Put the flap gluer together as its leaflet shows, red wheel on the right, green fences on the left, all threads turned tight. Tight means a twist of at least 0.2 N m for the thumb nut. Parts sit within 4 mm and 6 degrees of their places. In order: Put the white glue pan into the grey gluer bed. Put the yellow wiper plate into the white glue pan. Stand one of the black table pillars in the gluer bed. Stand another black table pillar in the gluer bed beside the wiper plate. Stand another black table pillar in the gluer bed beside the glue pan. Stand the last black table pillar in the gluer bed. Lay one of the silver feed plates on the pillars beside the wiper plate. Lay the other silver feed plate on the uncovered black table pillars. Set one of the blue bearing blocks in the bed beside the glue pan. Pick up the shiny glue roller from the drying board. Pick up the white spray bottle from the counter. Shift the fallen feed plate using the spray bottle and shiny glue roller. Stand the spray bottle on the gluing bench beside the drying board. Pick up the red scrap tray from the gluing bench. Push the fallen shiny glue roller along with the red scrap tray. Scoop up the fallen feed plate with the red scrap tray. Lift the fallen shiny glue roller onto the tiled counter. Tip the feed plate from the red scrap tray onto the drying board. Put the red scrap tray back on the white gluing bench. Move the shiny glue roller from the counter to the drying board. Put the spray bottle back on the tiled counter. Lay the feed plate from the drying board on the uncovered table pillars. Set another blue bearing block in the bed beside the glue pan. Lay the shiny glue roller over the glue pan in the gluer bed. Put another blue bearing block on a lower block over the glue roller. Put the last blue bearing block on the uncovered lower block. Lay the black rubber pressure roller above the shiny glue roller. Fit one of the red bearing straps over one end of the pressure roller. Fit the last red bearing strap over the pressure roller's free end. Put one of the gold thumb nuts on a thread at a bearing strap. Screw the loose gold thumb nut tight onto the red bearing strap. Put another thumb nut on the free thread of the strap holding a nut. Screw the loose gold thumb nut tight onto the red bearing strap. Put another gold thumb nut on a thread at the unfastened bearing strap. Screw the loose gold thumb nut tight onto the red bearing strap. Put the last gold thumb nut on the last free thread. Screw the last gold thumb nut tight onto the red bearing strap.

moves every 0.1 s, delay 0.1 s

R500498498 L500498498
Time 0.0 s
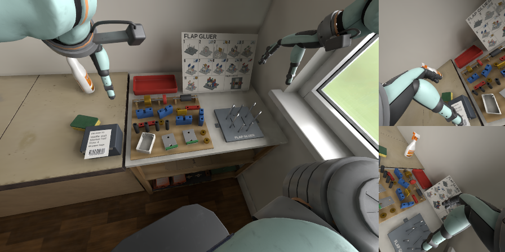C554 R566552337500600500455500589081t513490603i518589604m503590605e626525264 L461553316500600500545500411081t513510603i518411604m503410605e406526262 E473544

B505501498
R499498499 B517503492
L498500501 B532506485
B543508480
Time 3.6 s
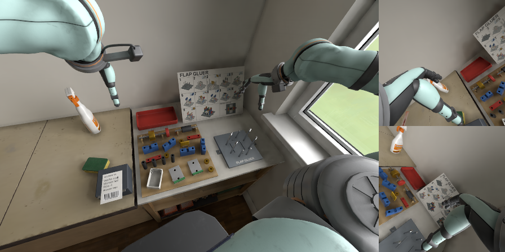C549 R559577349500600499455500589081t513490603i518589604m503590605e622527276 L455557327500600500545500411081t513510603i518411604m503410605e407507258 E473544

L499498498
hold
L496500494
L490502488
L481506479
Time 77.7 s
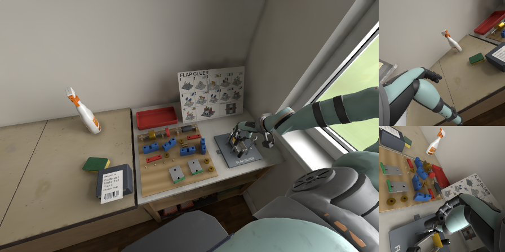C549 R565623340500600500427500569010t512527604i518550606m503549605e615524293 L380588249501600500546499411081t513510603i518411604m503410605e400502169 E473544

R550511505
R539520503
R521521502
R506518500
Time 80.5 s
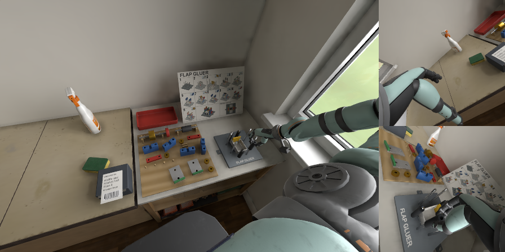C549 R585637343499600499428500569010t513527604i518550606m503549605e617531295 L380588249500600499546499411081t513510603i518411604m503410605e400502169 E473544

hold
R500506499
R500514499
R501518499
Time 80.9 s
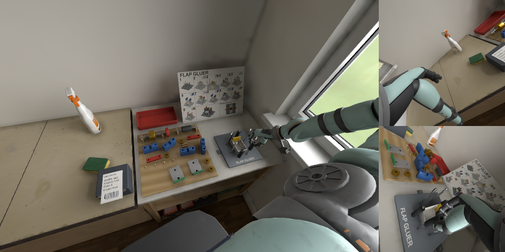C549 R585639343499600499428500569010t513527604i518550606m503549605e616532296 L380588249500600500546499411081t513510603i518411604m503410605e400502169 E473544

R500520499
R500519499
R500516500500500500500
R500511499e497511507
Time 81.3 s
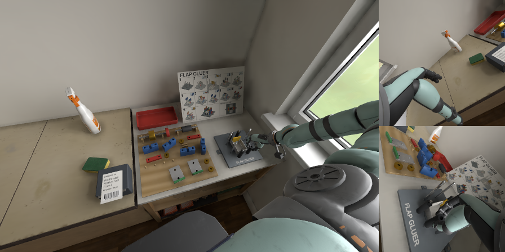C549 R585648343499600499428500569010t513527604i518550606m503549605e616539299 L380588249500600499546499411081t513510603i518411604m503410605e400502169 E473544

R500506499
hold
R500499499
hold
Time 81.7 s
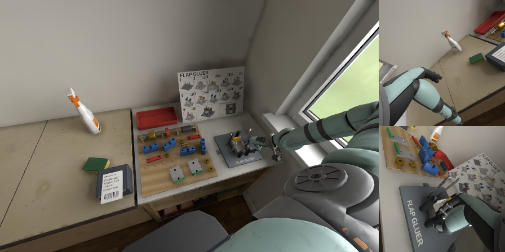C549 R585652343499600499428500569010t513527604i518550606m503549605e615543301 L380588249500600499546499411081t513510603i518411604m503410605e400502169 E473544

hold
Rt501504499i500496499m500499500
Rt499500500i500499500m500499500
Rt500499500i500501500m500501500
Rt500498500i500502500m500502500
Rt500498500i500503500m500503500
Rt500497500i500503500m500504500
Rt500495500i500507500m500507500
Rt500496500i499505500
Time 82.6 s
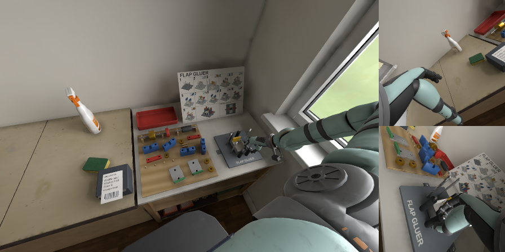C549 R585652343499600499428500569016t512524605i519553606m503552605e615543301 L380588249500600499546499411081t513510603i518411604m503410605e400502169 E473544

hold
Ri499501499
hold
hold
R500494499
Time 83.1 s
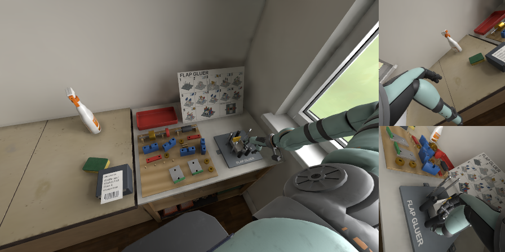C549 R585652343499600499428500569025t512520605i518558605m503558605e615543301 L380588249500600499546499411081t513510603i518411604m503410605e400502169 E473544

R500487499
R500476499
R500464499
R499457498
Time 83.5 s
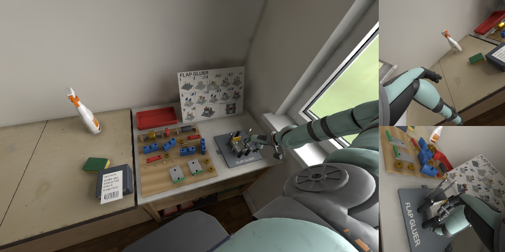C549 R585647343499600499428500569025t512520605i517558605m503558605e616538299 L380588249500600499546499411081t513510603i518411604m503410605e400502169 E473544

R498456497500499500500
R489466495500494500500t501495500i500505500m500506500
R473481492500487501500t501489500i500511500m500511500
R460497489500481501500t500484500i500516500m500516500
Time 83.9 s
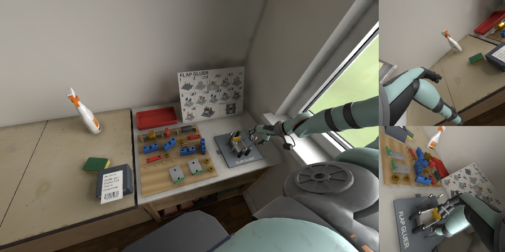C549 R583630343500600499425500566027t512519605i517559605m503559605e617526291 L380588249500600500546499411081t513510603i518411604m503410605e400502169 E473544

R451511486500477500500t500483500i500517500m500517500
R447518485500475500500
R447521485500475500500
R447522485500475500500
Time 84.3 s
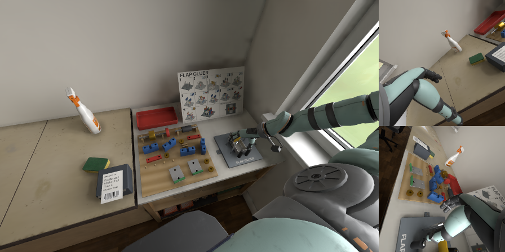C549 R563633337499600499408500538063t513502605i518578605m503578605e616533297 L380588249500600499546499411081t513510603i518411604m503410605e400502169 E473544

R447523485501475500500
R448523485501475500500
R448523485501475500500e465528536
R451521485500476500500
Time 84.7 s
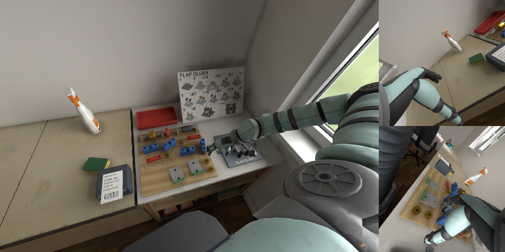C549 R539644331500600499400500500068t513499605i518580605m503580605e607548311 L380588249500600499546499411081t513510603i518411604m503410605e400502169 E473544

R457518487500479500500
R467514489501484500500
R478509492501489500500
R487505496500494501500
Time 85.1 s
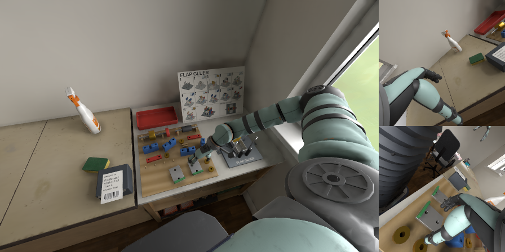C549 R520653325500600500405500469068t513499605i518580605m503580605e592558323 L380588249500600499546499411081t513510603i518411604m503410605e401502168 E473544

R496503498
R500502499500500500500
hold
hold
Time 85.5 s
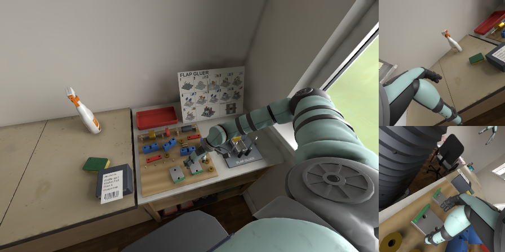C549 R517656324500600500407500464068t513499605i518580605m503580605e588561325 L380588249500600500546499411081t513510603i518411604m503410605e401502168 E473544

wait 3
R501499499
hold
hold
R501507499
R501515498
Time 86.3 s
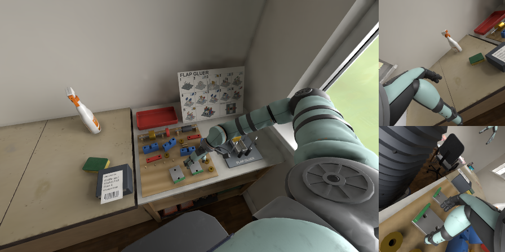C549 R517656324500600500407500464068t513499605i518580605m503580605e588561325 L380588249500600500546499411081t513510603i518411604m503410605e401502168 E473544

R501516498
R501513499t500502500i500496500m500497500
R501507499t500504500i500494500m500495500
Ri500494500
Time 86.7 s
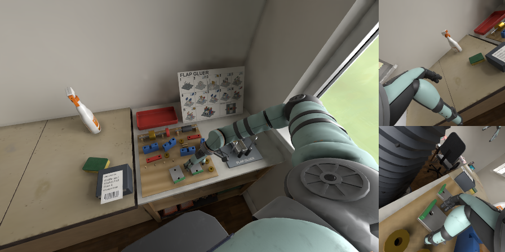C549 R517663324500600500407500464067t513499605i518579605m503579605e587566324 L380588249500600500546499411081t513510603i518411604m503410605e401502168 E473544

Rt500504499i500494500m500494500
Ri500494500
R501500500t500505500i500494500m500495500
Rt500506500m500495500
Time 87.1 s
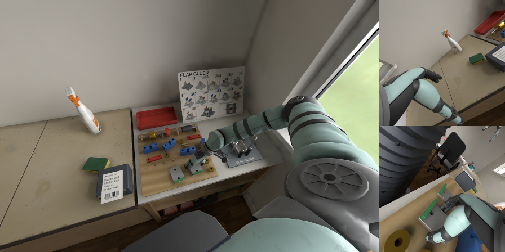C549 R517663324500600500407500464057t513504604i517572605m503575605e587567324 L380588249500600500546499411081t513510603i518411604m503410605e401502169 E473544

Rt500506500i500494500m500495500
Rt500501500i500499500m500495500
Rm500495500
Rt500502500m500500501
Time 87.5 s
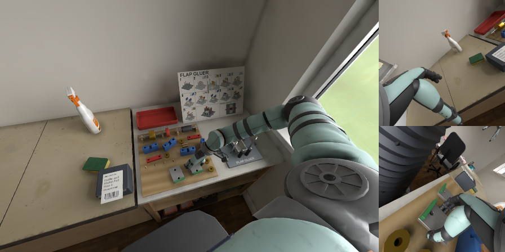C549 R517663324500600500407500464052t513506604i518570605m503570605e587567324 L380588249500600500546499411081t513510603i518411604m503410605e401502169 E473544

Rt500512500i500493500m500498500
Rt501522498i500487499m500495500
Rt502528496i500483498m500493499
R501499499t502526496m501492499
R501492499t502526495i499482497m501491498
R502482500500501500500
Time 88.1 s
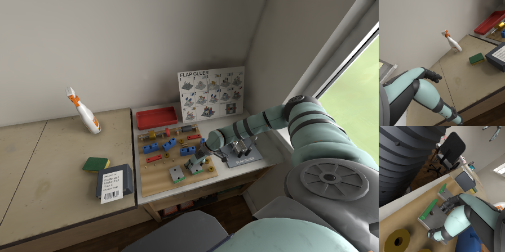C549 R517663324500600500407500464049t513509605i518569605m503570605e587567324 L380588249500600500546499411081t513510603i518411604m503410605e401502169 E473544

R507470505500506500500
R515462511500512500500
R525462519500521500500
R534467526500529500500
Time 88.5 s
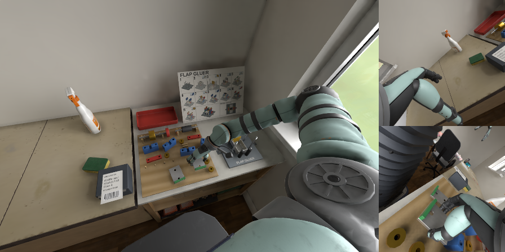C549 R520651327500600500404500473048t513509604i517569605m504570605e592556323 L380588249500600499546499411081t513510603i518411604m503410605e401502168 E473544

R537472529500532500500
R537478529500532500500
R531483525500527500500
R525487520500521500500
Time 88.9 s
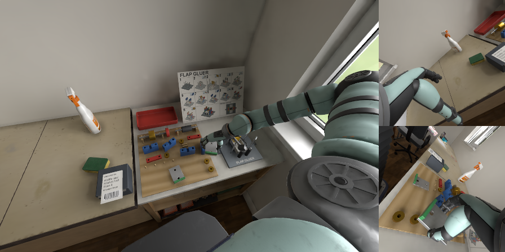C549 R536639339500600500402500520048t513509604i517569605m504570605e603541315 L380588249500600500546499411081t513510603i518411604m503410605e400502169 E473544

R521489517500518500500e495477500 Le499501500
R521489516500518500500e488473504
R522488517500518500500e490476502
R522488517500518499500e501488495
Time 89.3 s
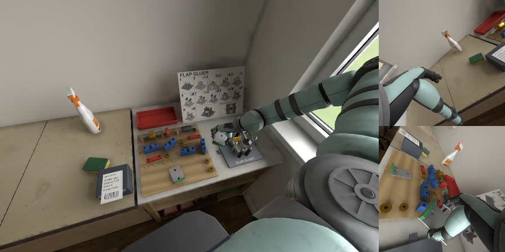C549 R546634348499600500413499548048t513509604i517569605m504570605e602531314 L380588249500600499546499411081t513510603i518411604m503410605e400502168 E473544

R522489517500518499500e507495491
R524489518500519500500e508495490
R526489519500522500500e510498489
R527489520500523499500e509500490
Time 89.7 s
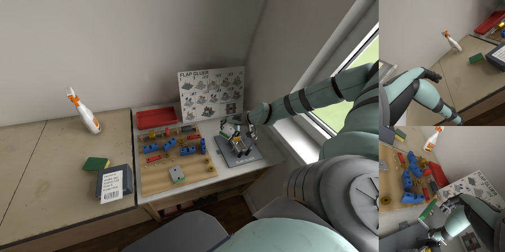C549 R556630356499600500429499571048t513509604i517569605m504570605e604527310 L380588249500600500546499411081t513510603i518411604m503410605e401502168 E473544

R529493522500526499500e507503493
R531499525500528500500e504507498
R524510518500521500500e501512504
R513520509500511500500e498518509
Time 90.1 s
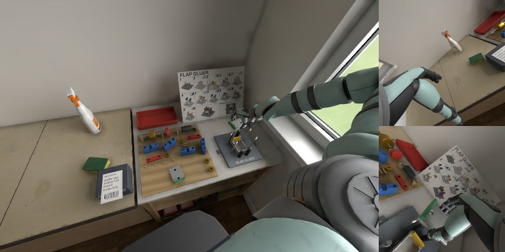C549 R569628366500600500462500592048t513509604i517569605m504570605e607528307 L380588249500600500546499411081t513510603i518411604m503410605e401502169 E473544

R505524503500505500500e496520511
R501525500e496520510
R500521499e496516508
R500516498
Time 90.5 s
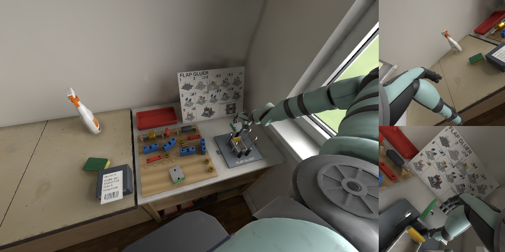C549 R572639369500600499472501596048t513509604i517569605m504570605e606536311 L380588249500600499546499411081t513510603i518411604m503410605e400502169 E473544

R499508498
R499502499
hold
hold
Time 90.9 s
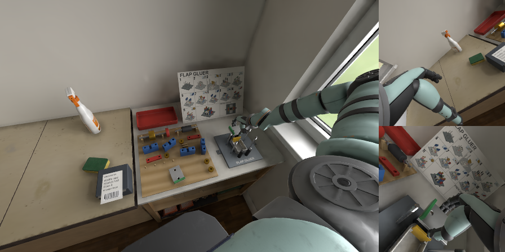C549 R572644369500600500472500596048t513509604i517569605m504570605e605540312 L380588249500600499546499411081t513510603i518411604m503410605e400502168 E473544

hold
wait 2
R500500499500500501500
R500501499500500502500
R500503499
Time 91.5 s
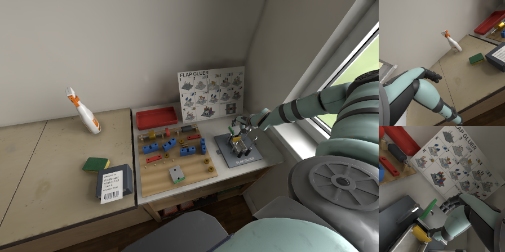C549 R572644369499600500472500596048t513509604i517569605m504570605e605540312 L380588249500600499546499411081t513510603i518411604m503410605e400502169 E473544

R500504499
R499504499
R500504499
R500502499i500482497m499491499
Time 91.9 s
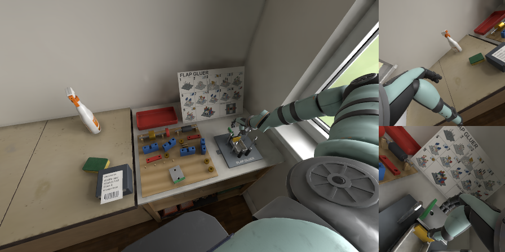C549 R572647369498600499472500596048t513509604i517569605m504570605e605543313 L380588249500600499546499411081t513510603i518411604m503410605e400502169 E473544

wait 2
Rt502520497i500487498m500493499
R500499499t501507500i500495500m500498500
Rt500499500i500501500m500501500
Ri500501500m500502500
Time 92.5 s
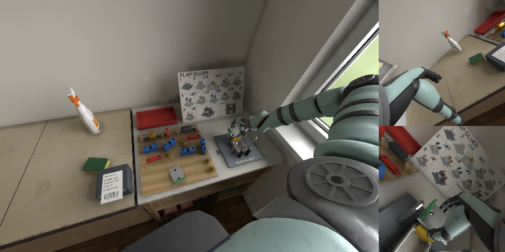C549 R572647369498600500472500596050t513507605i518570605m503570605e605543313 L380588249500600499546499411081t513510603i518411604m503410605e400502169 E473544

Rt500499500i500502500m500502500
Rt500498500i500502500m500502500
Rt500494500i500506500m500505500
Rt500495500m501505500
Rt500497500i500503500m501503500
hold
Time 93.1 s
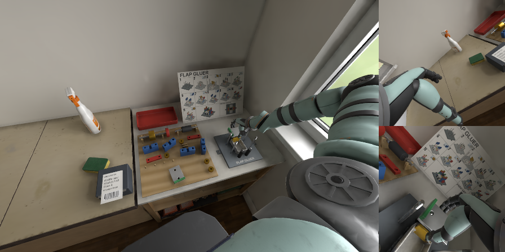C549 R572647369498600500472500596061t513502605i518576605m503575605e605543313 L380588249500600499546499411081t513510603i518411604m503410605e400502169 E473544

R500497499t500501500
R500491499
R498484498501499500500t500498500i500503500m500503500
R489479492501493500500t500497500
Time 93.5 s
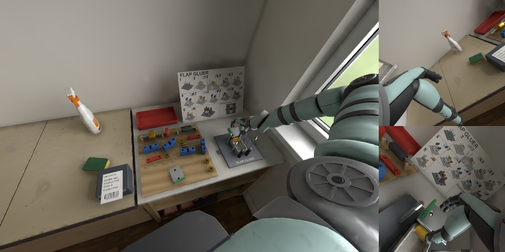C549 R572646369498600500472500596062t513502605i518576605m504576605e605542312 L380588249500600499546499411081t513510603i518411604m503410605e400502169 E473544

R479478484500486500500m500503500
R467486476500478500500
R458496469500472500500
R454503466499470500500
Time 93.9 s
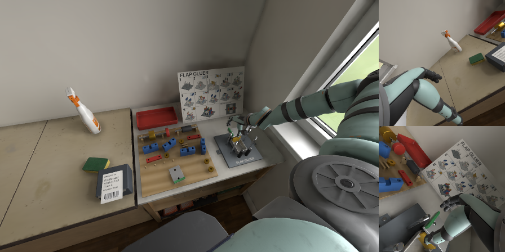C549 R563639363499600500453499588068t513499604i518579605m504579605e607537310 L380588249500600500546499411081t513510603i518411604m503410605e400502169 E473544

R453507467499470500500
R453509467500470500500
R454509466500470500500
R454509466500469500500
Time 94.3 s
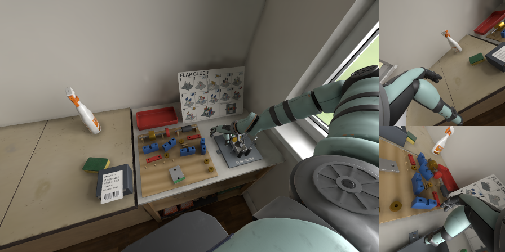C549 R542642348500600500419500558068t513499604i518579605m504580605e602540316 L380588249500600499546499411081t513510603i518411604m503410605e400502169 E473544

R454509466500470500500
R454509467500470501500
R454509467500470501500
R454509467500470500500
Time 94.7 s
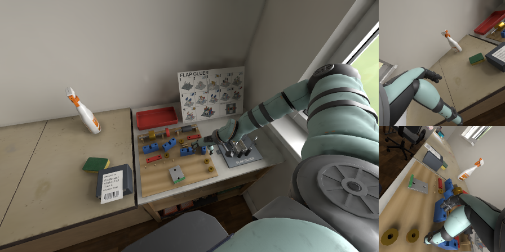C549 R521646333500600500401500514068t513499604i518579605m504580605e588544326 L380588249500600499546499411081t513510603i518411604m503410605e400502169 E473544

R456509467500471500500
R461510471500474500500
R467509476500479500500
R478508483500486500500
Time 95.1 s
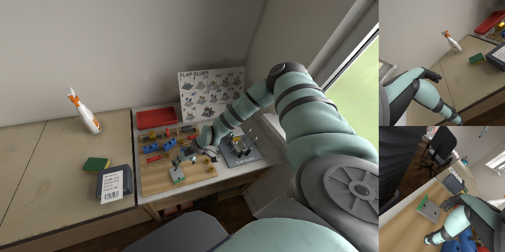C549 R502651320500600500404500471068t513499604i518579605m504580605e566548334 L380588249500600499546499411081t513510603i518411604m503410605e401502168 E473544

R488507490500492500500
R495505495500496501500
R500503498
R501501500
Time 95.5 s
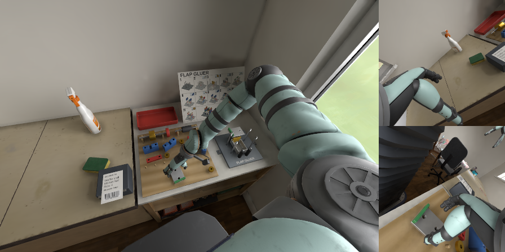C549 R495655315500600500410500456068t513499604i518579605m504580605e556551335 L380588249501600500546499411081t513510603i518411604m503410605e401502169 E473544

R501500500
hold
hold
hold
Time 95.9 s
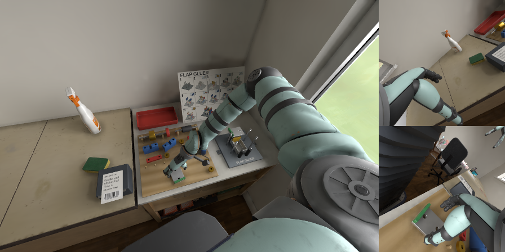C549 R495656315500600500410500456068t513499604i518579605m504580605e556552335 L380588249500600500546499411081t513510603i518411604m503410605e401502169 E473544

R501507500
R501515499
R501516499
R501513500t500503500i500497500m500497500
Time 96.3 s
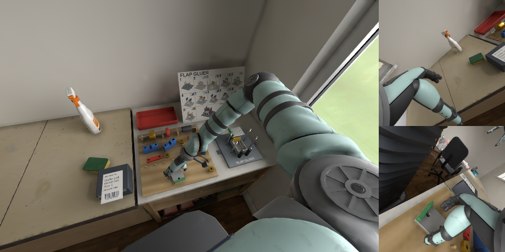C549 R495660314500600500410500457068t513499604i518579605m504580605e556556334 L380588249501600500546499411081t513510603i518411604m503410605e401502169 E473544

R501507499t500505500i500495500m500495500
Ri500495500m500495500
Rt500505500i500495500m500495500
Rt500505500i500495500m500495500
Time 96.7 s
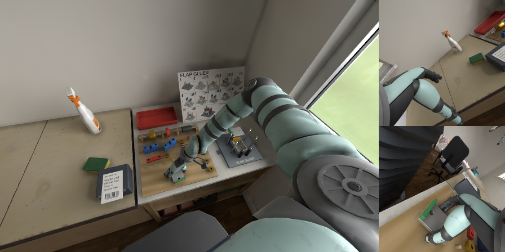C549 R495663315499600500410499456061t513502604i518575605m503577605e556559334 L380588249500600500546499411081t513510603i518411604m503410605e401502169 E473544

Rt500505500i500495500m500495500
R501500500t500505500i500495500m500495500
Rt500506500i500495500m500495500
Ri500495500m500495500
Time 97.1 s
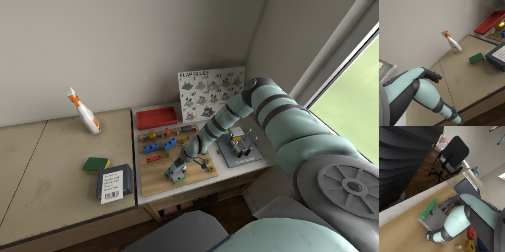C549 R495663315499600500410499457054t513505604i518571605m503572605e556559334 L380588249501600500546499411081t513510603i518411604m503410605e401502169 E473544

Rt500506500i500499500m500495500
Rt500505500i500497500m500499500
Rt500515499i499491499m500497499
Rt501524497i499485498m500494499
Rt502527496i499483498m500492499
R501499500t502527496i500483498m500491499
R505494501500502500500m500491499
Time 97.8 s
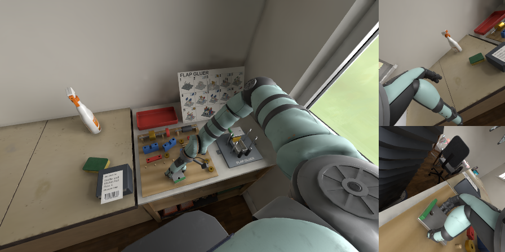C549 R495663315500600500410500457049t513508604i517569605m503569605e556559334 L380588249500600500546499411081t513510603i518411604m503410605e401502169 E473544

R510487502500506500500i500482497
R522479506500513500500
R534475510500519500500
R545474513500525500500
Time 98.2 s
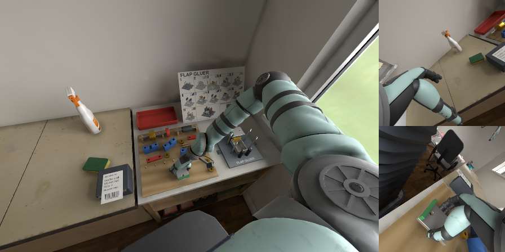C549 R502657317500600500405500470048t513508605i518569605m503569605e563555334 L380588249501600500546499411081t513510603i518411604m503410605e401502168 E473544

R551475515500529500500
R553476516500531500500
R554477516499531500500
R554477517500531500500
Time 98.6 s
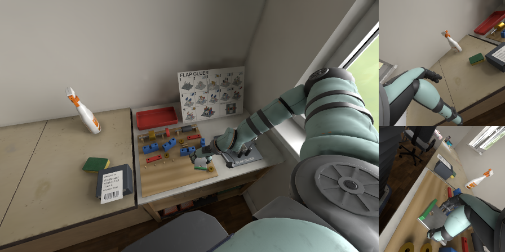C549 R524646324500600500401500515048t513508605i518568605m503569605e590546325 L380588249500600500546499411081t513510603i518411604m503410605e400502168 E473544

R553478517500531500500
R553478516500531500500
R554477516500531500500
R554477516500531500500
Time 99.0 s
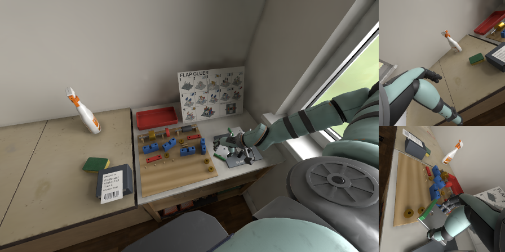C549 R548636331500600500419500559048t513508605i518568605m503569605e610537306 L380588249500600500546499411081t513510603i518411604m503410605e400502169 E473544

R553479517500531500500
R552485516500531499500
R549492515500529499500
R537505511501521500500
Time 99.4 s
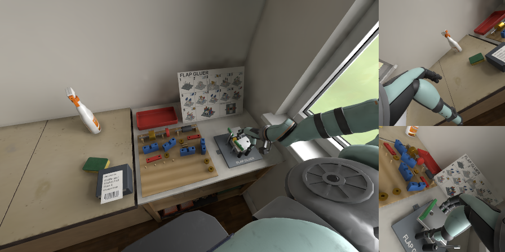C549 R572629339500600499456500590048t513508605i518568605m503569605e617527292 L380588249500600500546499411081t513510603i518411604m503410605e400502169 E473544

R522518506501513500500
R510524503500506499500
R502524501
R500520499
